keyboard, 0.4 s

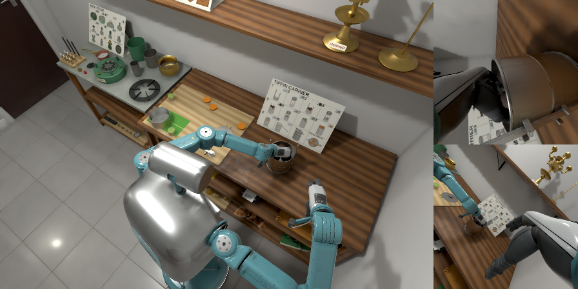R 286 879 349, 7 97 25, 24 -26 93, 96, tips 15 -12 123, 21 106 124, 4 106 125. L 298 1188 763, 16 67 72, -97 0 23, 36, tips 15 -12 124, 15 -82 126, 6 -44 74. Base. Camera 1296, -4 83 56, 100 5 0

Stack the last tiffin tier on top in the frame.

L> r8
